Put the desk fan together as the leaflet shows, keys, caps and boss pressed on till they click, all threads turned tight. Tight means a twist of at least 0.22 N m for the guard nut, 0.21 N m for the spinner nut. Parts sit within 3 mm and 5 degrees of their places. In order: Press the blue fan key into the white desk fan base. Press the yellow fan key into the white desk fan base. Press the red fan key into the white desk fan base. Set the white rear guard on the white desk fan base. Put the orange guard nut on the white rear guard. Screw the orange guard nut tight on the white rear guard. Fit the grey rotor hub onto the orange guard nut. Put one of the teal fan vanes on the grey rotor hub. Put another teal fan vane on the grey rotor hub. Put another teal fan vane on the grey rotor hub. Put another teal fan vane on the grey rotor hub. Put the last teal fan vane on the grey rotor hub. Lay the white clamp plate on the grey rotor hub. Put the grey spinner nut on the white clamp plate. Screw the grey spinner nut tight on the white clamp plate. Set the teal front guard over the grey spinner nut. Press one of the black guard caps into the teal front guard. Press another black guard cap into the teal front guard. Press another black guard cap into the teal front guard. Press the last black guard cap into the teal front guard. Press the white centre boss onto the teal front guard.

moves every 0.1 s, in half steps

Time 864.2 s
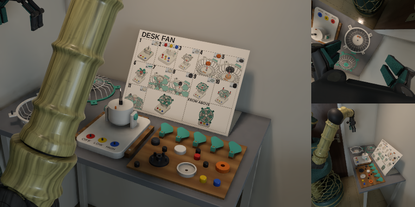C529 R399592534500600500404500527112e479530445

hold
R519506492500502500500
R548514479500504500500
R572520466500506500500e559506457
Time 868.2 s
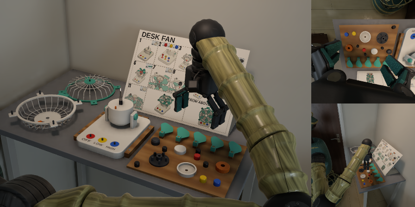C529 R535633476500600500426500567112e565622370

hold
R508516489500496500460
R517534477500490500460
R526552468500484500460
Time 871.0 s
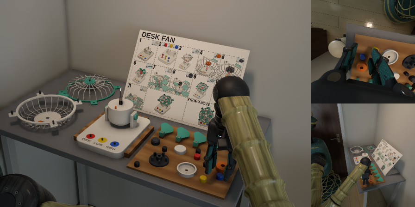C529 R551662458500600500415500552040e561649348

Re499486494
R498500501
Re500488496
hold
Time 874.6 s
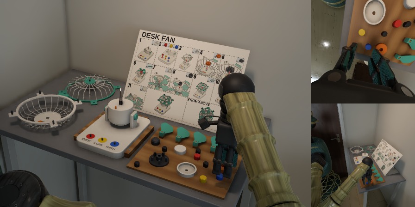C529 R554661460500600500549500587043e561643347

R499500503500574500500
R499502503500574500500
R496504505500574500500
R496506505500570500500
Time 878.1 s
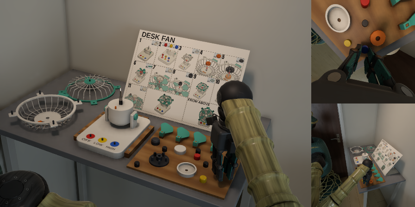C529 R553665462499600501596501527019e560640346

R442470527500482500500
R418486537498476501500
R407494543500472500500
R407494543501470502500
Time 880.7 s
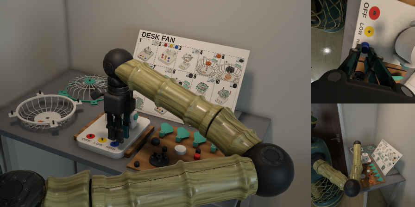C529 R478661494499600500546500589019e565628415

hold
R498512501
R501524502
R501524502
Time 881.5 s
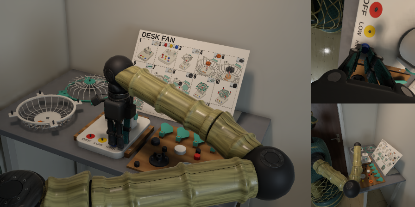C529 R478666494498600500546500589019e566630414

R500520500
R500518500
hold
R500504500
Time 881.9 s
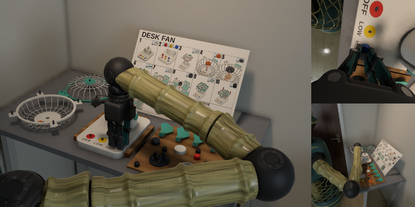C529 R478667494498600500546500589019e566630413

R500496500
R500494500
hold
hold
R497494499500500500510
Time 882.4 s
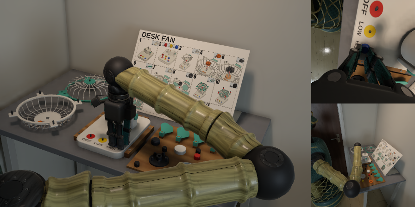C529 R479667494499600500546501589019e566629414

R497494499500500500508
hold
hold
R502492499
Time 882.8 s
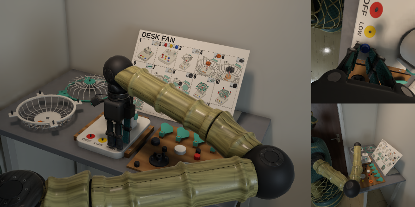C529 R478666494499600500546501589027e566629414

R504472498e500500500
R521462489500494500516
R556472473500484500500
R582482458500478500500
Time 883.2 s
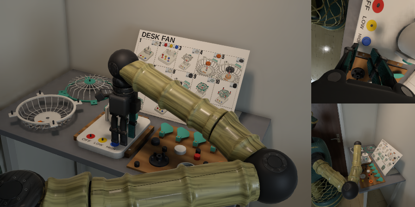C529 R482661493499600500542501591037e567629408

R592488451500474500500
R594494452499474498500
R596500451499474498500
R596504451500474500500
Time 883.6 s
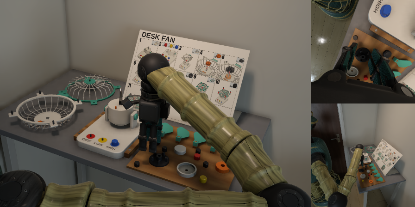C529 R505659481499600500522500598043e568633383

R594504452499472498500
R594504452499472498500
R594504452499474498500
R593504450499474498500
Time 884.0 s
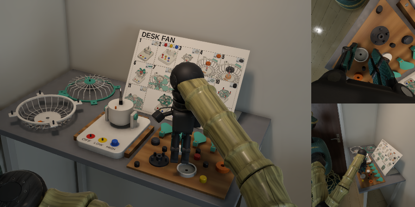C529 R526660471498600500502500600043e565637363

R593504453499474498500
R579508460499480498500
R554516473499486498500
R527516488499492498500
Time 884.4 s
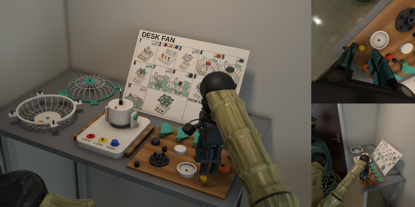C529 R543662462498600500486500599043e562641350

R509508495
hold
hold
hold
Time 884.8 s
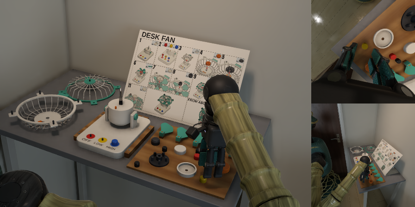C529 R545663462499600499485501599043e561641349

R498500501
hold
R496498502
hold
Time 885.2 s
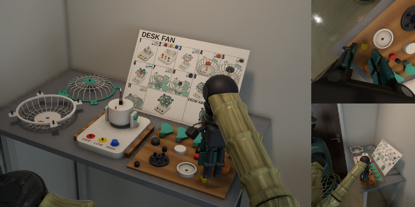C529 R544663462499600499485501599043e561641349

hold
hold
R498512501500500500483
R498524501
R499526498
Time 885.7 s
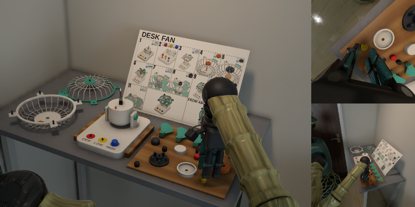C529 R544666462499600499485501599026e561641348

R499522498
R498518501
R498516501
hold
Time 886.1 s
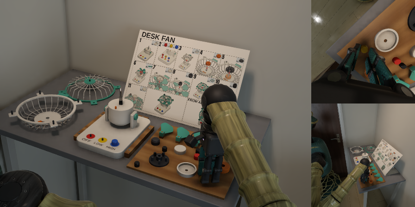C529 R544670462499600499485501599026e561642347

R499502498
R500500500500500500483
hold
R498498501
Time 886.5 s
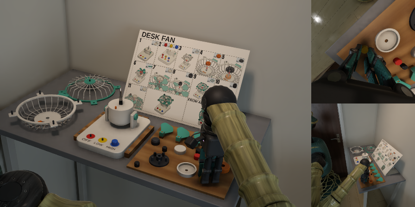C529 R544671462499600499485501599019e561642347

hold
hold
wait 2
R500480500
R496462502
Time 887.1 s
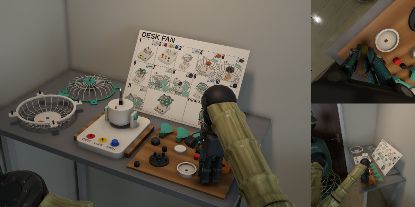C529 R544669462499600499485501599018e561642347

R482450509499496498500
R463450520499490498500
R437460536500486500500
R418470546500482500500
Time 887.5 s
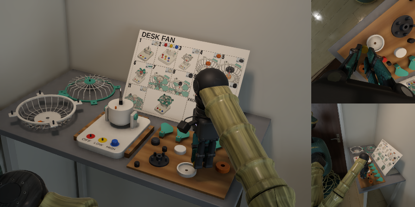C529 R537659466500600499479500598018e563639356

R411474550500478500500
R409474551499478503500
R409474551501480502500e516480594
R409476551501480502500e513486600
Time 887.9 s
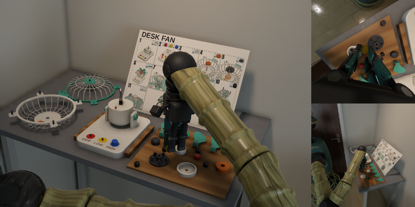C529 R517653477500600499464501593018e567634375

R409478551499478503500e509482602
R409476551501478502500
R409474551500478500500
R408474549500480500500
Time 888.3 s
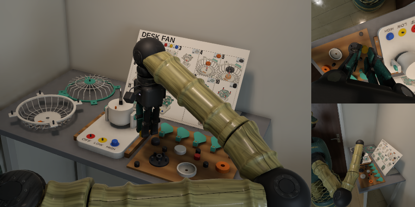C529 R498648487500600499449501586018e568628398

R409476551501480502500
R411476550501478502500e480456599
R411478550501478502500e474448596
R412486547501480502500e471444586
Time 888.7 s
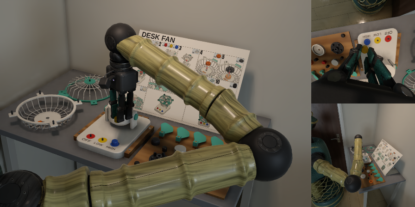C529 R480644497500600499437501578018e563619421

R431512537501484502500e477464562
R456538524501490502500e487494539
R482556512e496516518
R496560505e504524500
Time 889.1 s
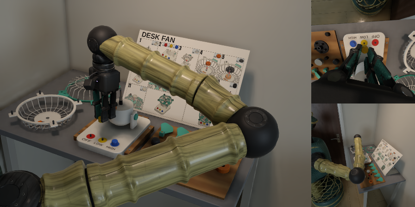C529 R467650504500600499430501571018e559615431

R501554497e504526495
R501546497
R500526500
hold
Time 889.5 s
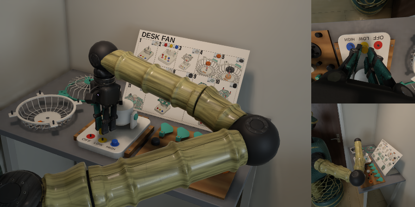C529 R467660504499600499430500571018e560620430

R497500499
hold
R500500500
hold
R500498500
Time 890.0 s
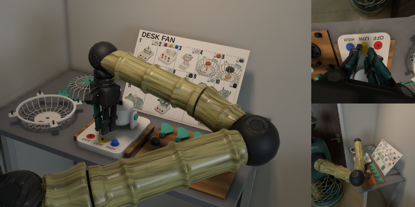C529 R467660503499600499430500571018e560620430

R502498499
hold
hold
hold
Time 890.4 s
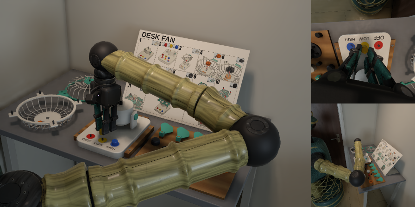C529 R468659503499600499430500571018e561620430

R498514501
R498526501
R498526501
R500520500
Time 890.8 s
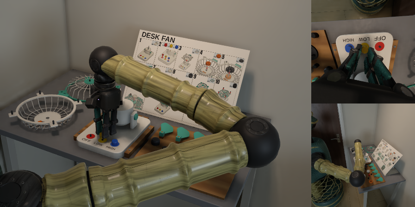C529 R467664504500600499430500571018e561621430

R500516500
R498516501
R498520501
R498522501e501512502
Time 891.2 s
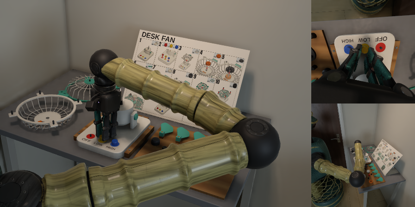C529 R467665504499600499430500571018e561622430

R500518500e499514503
R500514500
R500506500
R500498500
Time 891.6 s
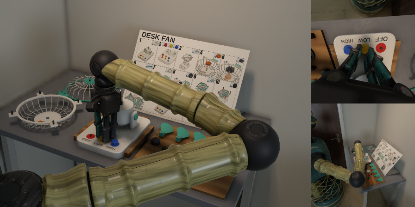C529 R468666504499600499430500571018e561623430

hold
hold
R498494501
R498492501
hold
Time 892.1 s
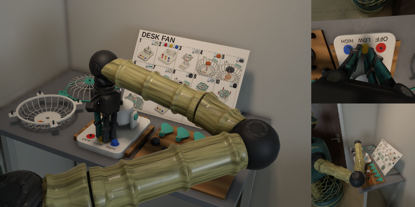C529 R467666504500600499430501571018e561622430

hold
hold
R500496500500500500510
R500496500500500500508
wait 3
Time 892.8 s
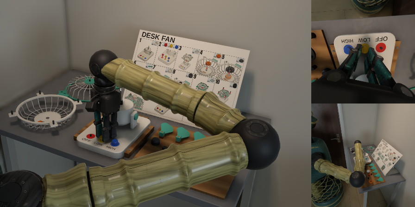C529 R468666504500600499430500571025e561622430

R498496501
R498496501
R500482500
R499462498
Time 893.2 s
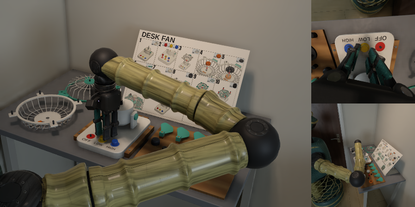C529 R468664504500600499430500571026e561621430

R497448499e496482505
R498444501e493482508
R498444501e494478506
R504444500499498498500e495478503
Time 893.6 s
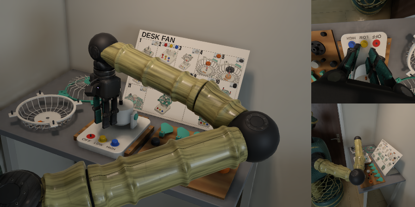C529 R468652504500600499430500571026e560617431

R528450494503492496500e504486478
R558462489508488494500e514500450
R582478483510482490500e522512427
R594496481512478489500e523528415
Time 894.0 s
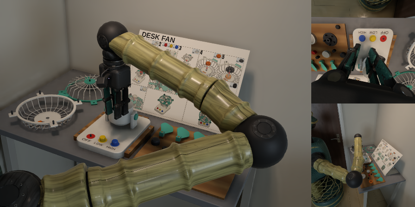C529 R479643502504600504423500564026e562616421

R596510480512478489500e522536406
R595520479514478488500e520540401
R593524480514478488500
R593526480515478490500
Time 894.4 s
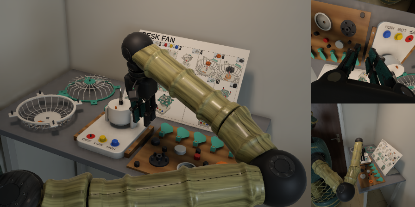C529 R500647498510598516414500551026e567624400

R595528479515478490500
R594528477516478492500
R592528478514478492500
R592526480514478492500
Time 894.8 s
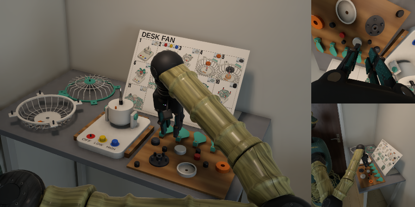C529 R521653493511595528407501536026e567633375

R590526481517480493500
R583528481515482494500
R558530485512486496500
R530530493506492499500
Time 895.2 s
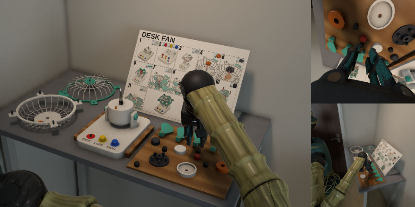C529 R538659490510591539403501523026e564640356

R511518499
hold
R498500501501500497500
hold
